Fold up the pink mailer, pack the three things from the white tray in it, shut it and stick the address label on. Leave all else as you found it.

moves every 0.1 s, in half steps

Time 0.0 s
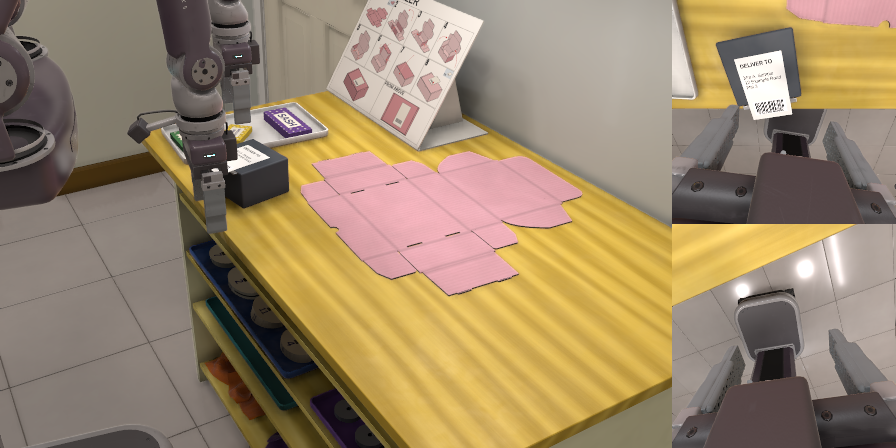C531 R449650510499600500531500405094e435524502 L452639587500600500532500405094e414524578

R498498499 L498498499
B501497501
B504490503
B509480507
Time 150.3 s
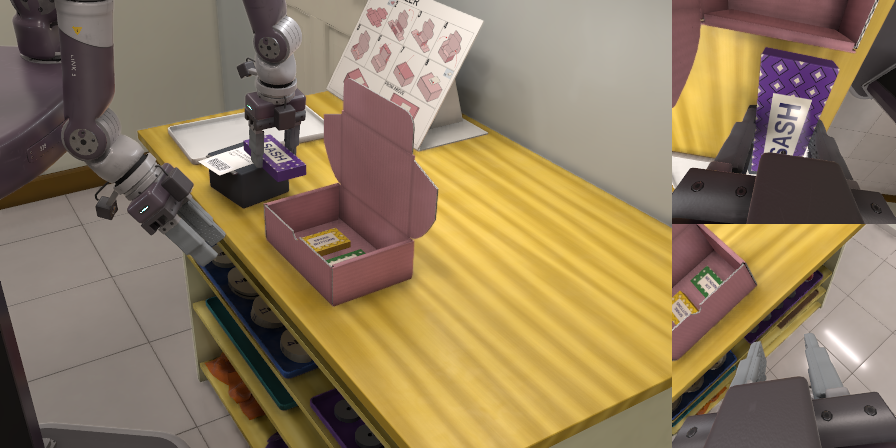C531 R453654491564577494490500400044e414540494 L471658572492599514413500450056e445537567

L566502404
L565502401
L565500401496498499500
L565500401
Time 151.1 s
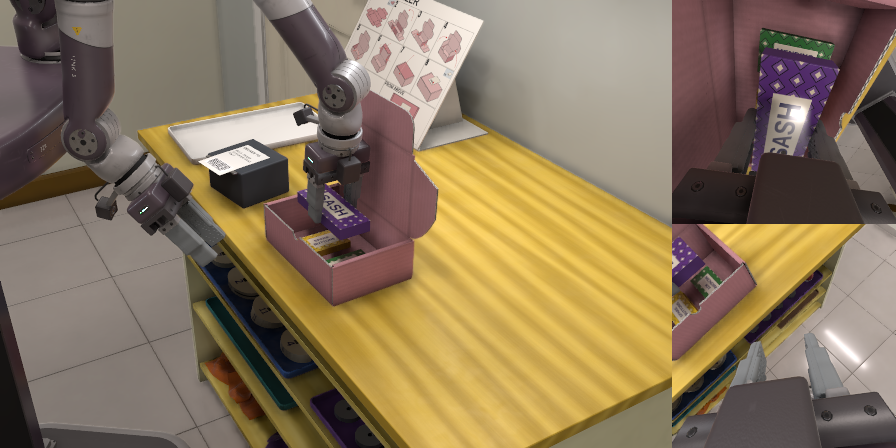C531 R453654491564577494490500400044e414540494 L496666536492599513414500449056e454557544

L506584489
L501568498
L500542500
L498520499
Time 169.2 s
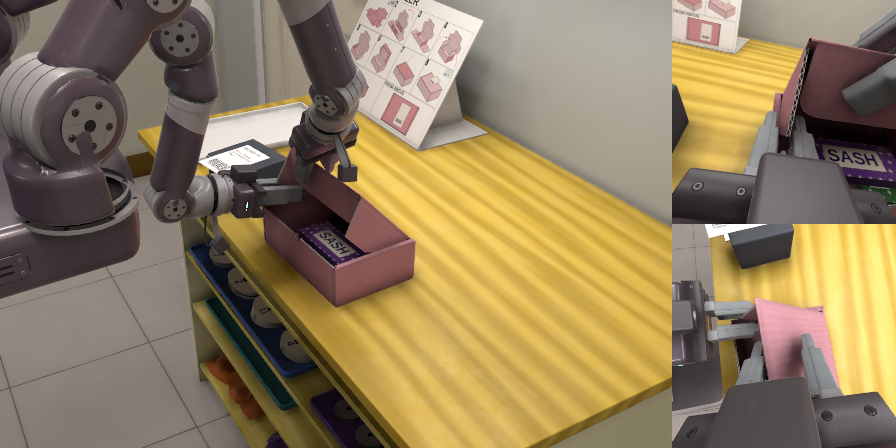C531 R488650545483583554585485550037e473542488 L480663555584521550551500414017e442583527

hold
L495498496
L479494487499502504500
L461490479495506509500
L444486472493520517500
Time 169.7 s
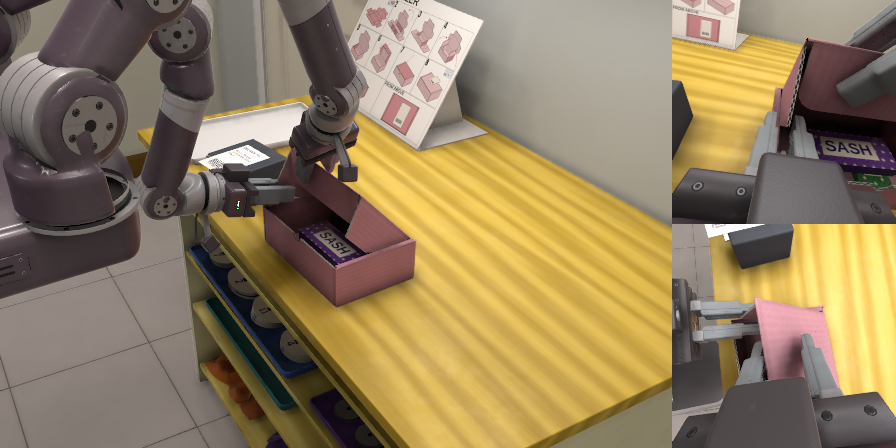C531 R488650545483583554585485550037e473542488 L477662554584523548550500413017e442581526

R499504497501500498500 L436482475491530520500
R492510493506496489500 L441480500498528525500
R485518489513494479500 L452478525507524525500
R481528486520496471500 L457474535511524525500
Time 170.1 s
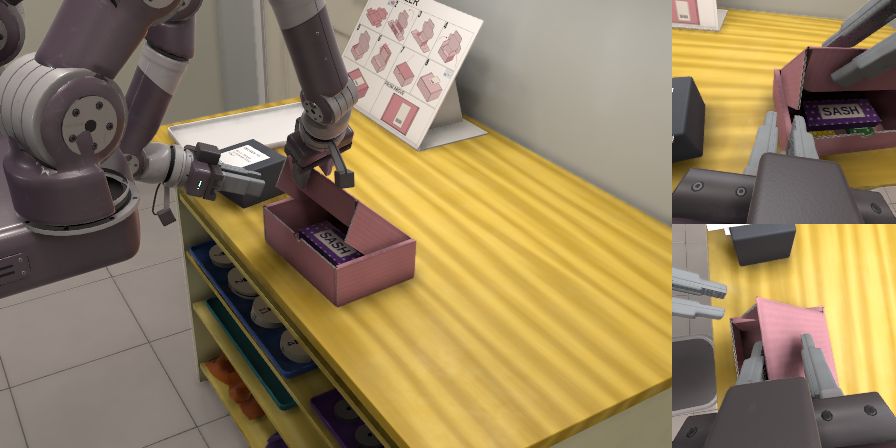C531 R486652544488581558582475551037e471543487 L463658552586541530531506405017e436570543

R481536486522498465500 L458474533511522525500
R483538486522500465500 L464478528510520522500
R487534488518502470508 L474484521508516515500
R490526486502502494500 L488490513506508508500
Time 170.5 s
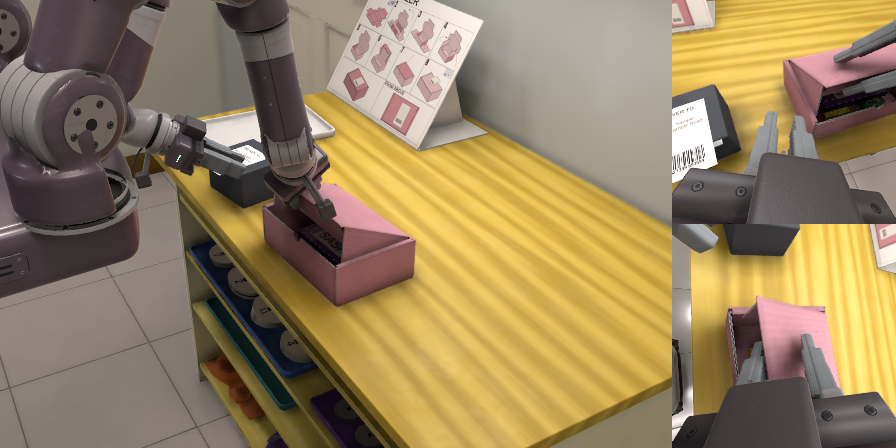C531 R483659542507571570572448546043e465553484 L456653559583552522515517403017e424558560

R489518488485500520514
R487512489475500538500
R487508489471500545505
R488508490469500545500
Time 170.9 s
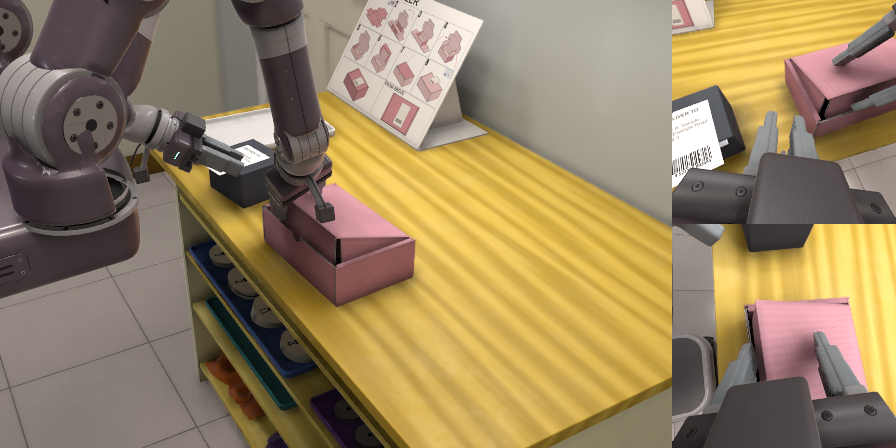C531 R480662540489580559581473552063e470550488 L455653559582553521514518403017e424557560

R490512491473500540500
R494514492479500533500
R497514495483500528500
R499512497485500520500
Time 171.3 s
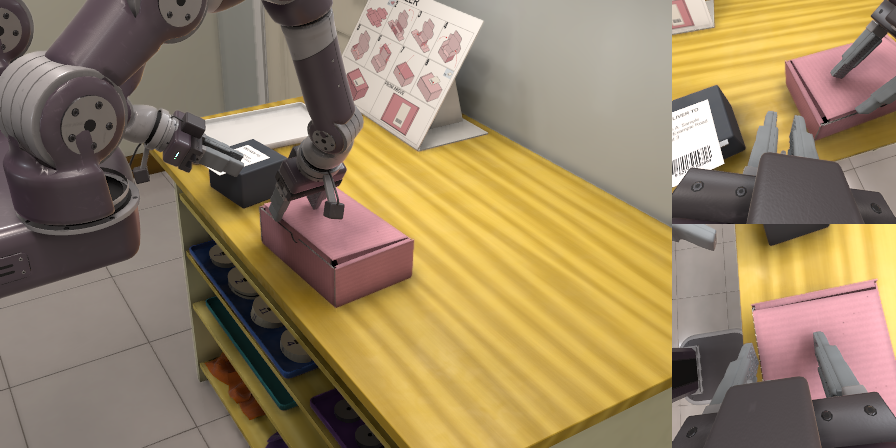C531 R479664539468583545584504554062e477553492 L455653559582553521514518403017e423557560

R499510497489500513503
R499508497493500510500
R499506497495500509500
R499508497
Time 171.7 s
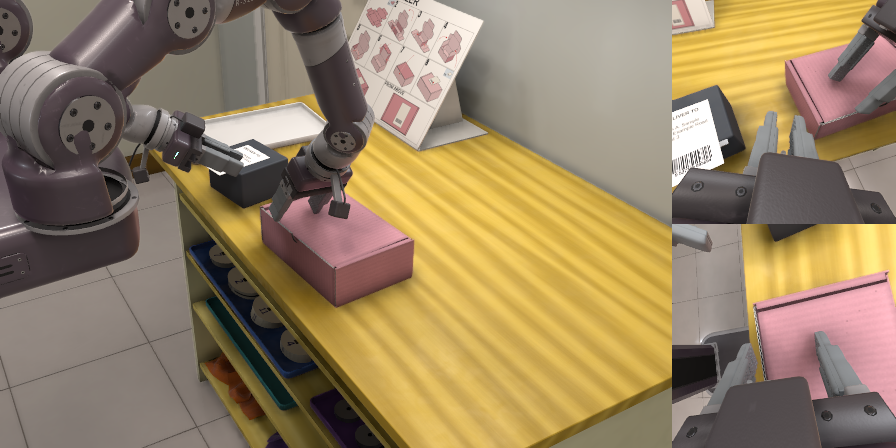C531 R479665539462583540583513554065e479556492 L455653559582553521514518403017e423557560

hold
hold
hold
R499504497497502501460 L497498501502502501500
R499484496497502501460 L487500508515506500500
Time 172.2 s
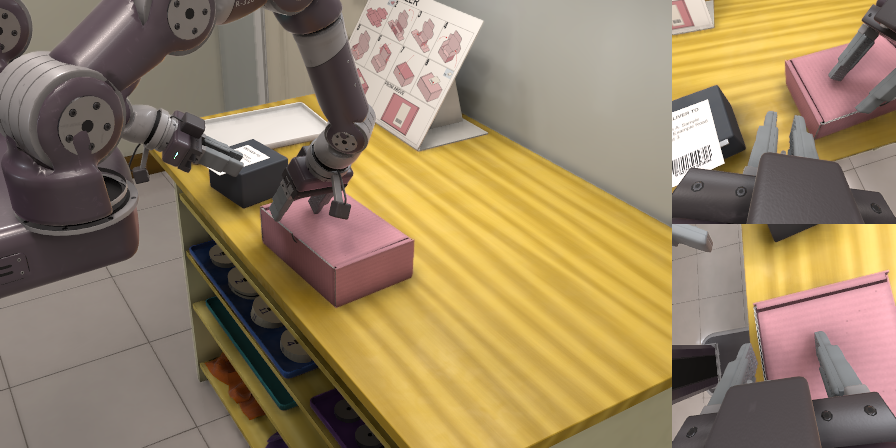C531 R479665539461583540583513553063e479556492 L455653559582553521513518403017e423557561

R502458494499500502460 L473504519532512500500
R515440486504500495468 L459504529549516499500
R529440474507500490500 L451504535559520498519
R548460463510498488500 L449506536562522497500
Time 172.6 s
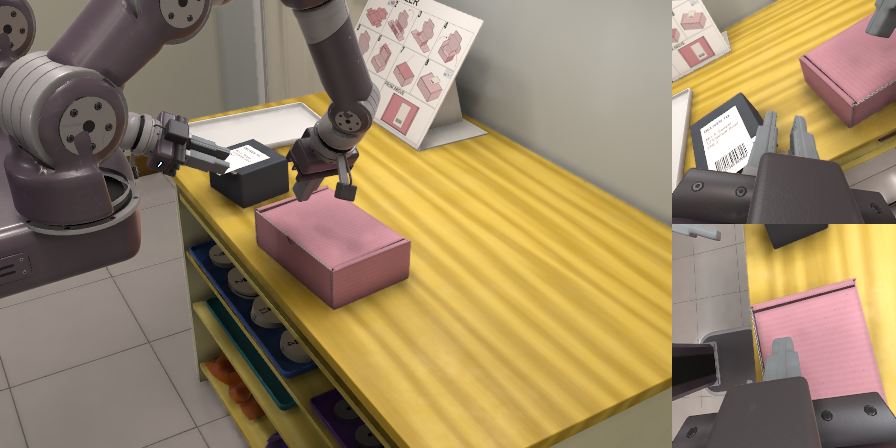C531 R483654536464583542584509553000e478546488 L447654566585544528502550413032e412565570

R565484454510498488500 L450508539563524499500
R575496450510498488500 L452508539563524499500
R575500448511498487500 L452508539563522499500
R576500447511500487500 L450506539563522499500
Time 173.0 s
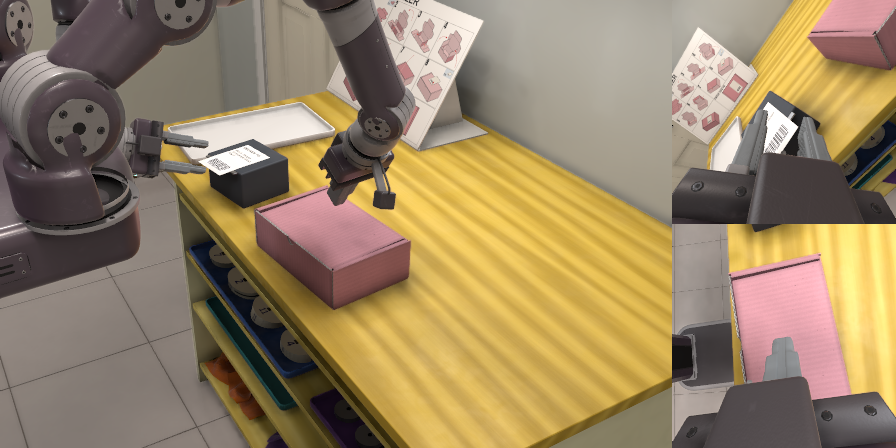C531 R496652527470583548584498555000e485545478 L438656573590531530492581442036e387575579

R578498445511500487500 L450506537561522499500
R578498445511500487500 L458506533553518498500
R575500448509500486500 L469504524540514500500
R565500456508500488500 L484502512521508500500
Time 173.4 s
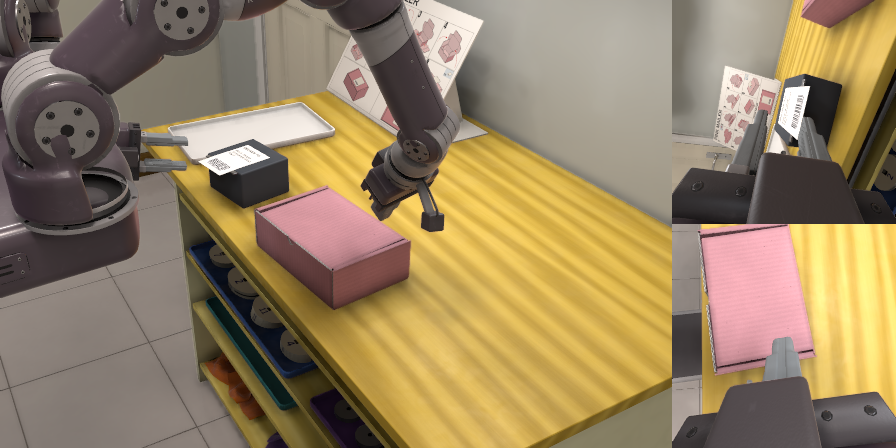C531 R515652514479581555582484554000e492548467 L427658582595517526487598486036e370581580

R549500465507500492500 L495500503506502500500
R526500479504500495500
R506498494
hold
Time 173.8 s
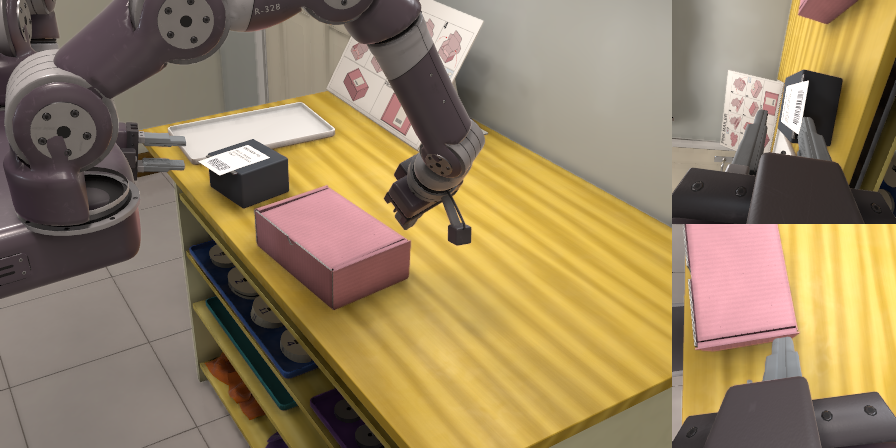C531 R522653509482580558582479554000e495550463 L427658582595516526487598489036e369581580

hold
L508508501
L520518502
L530528505
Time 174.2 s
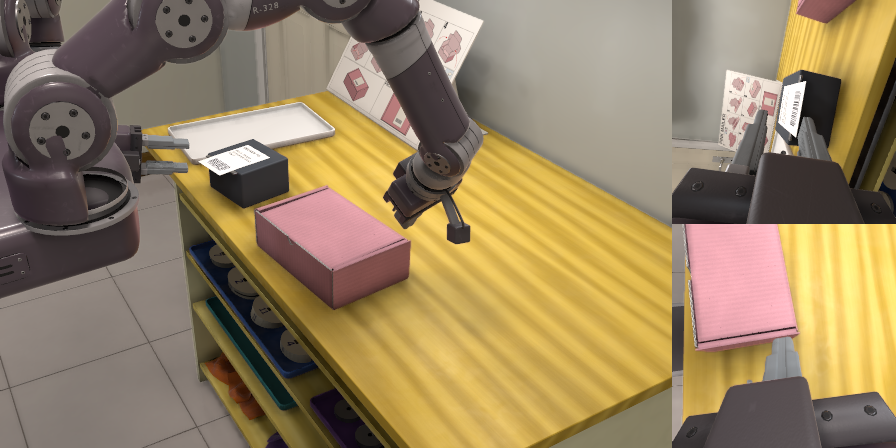C531 R522652509482580557582479554000e495550463 L429660583595516525487598489036e372584581

L533532508500500500496
L533522508
L530510505500500500496
L524504503
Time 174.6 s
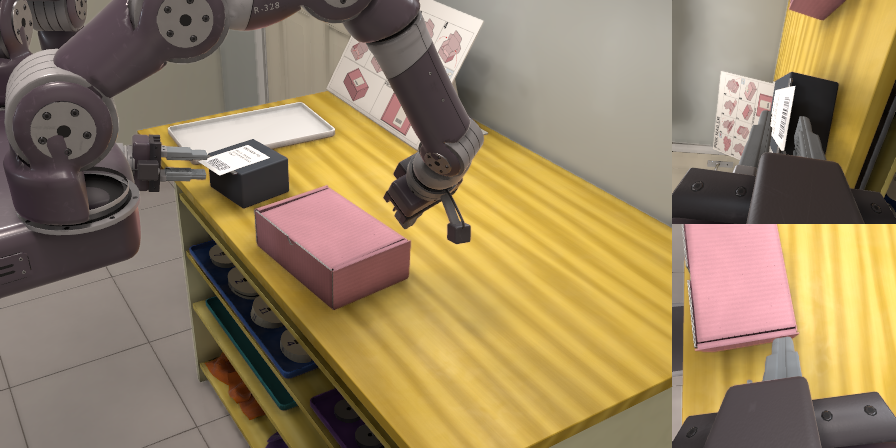C531 R522653509482580557582479554000e495549463 L436665585596515525487599489028e381589581

L518502504
L510500503
hold
hold
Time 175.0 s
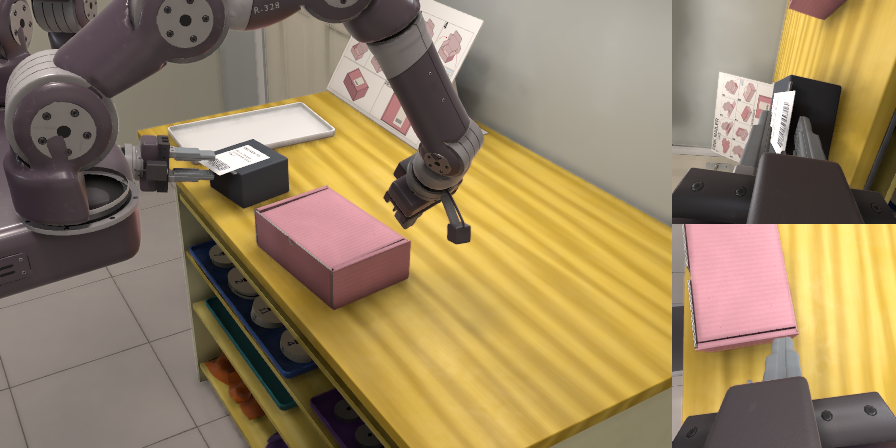C531 R522653509482580557582479554000e495549463 L439666586596516525487598489028e385589581

L497498497500500500496
hold
L498498499500500500496
L500498500
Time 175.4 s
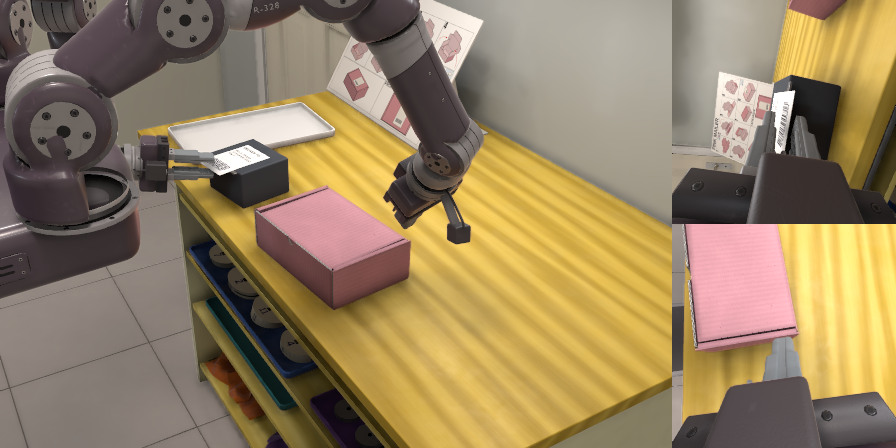C531 R522653509482580557582479554000e495549463 L439666586596516525487598489020e384589581

L501498498500500500496
hold
L498498499502500501496
L498498499
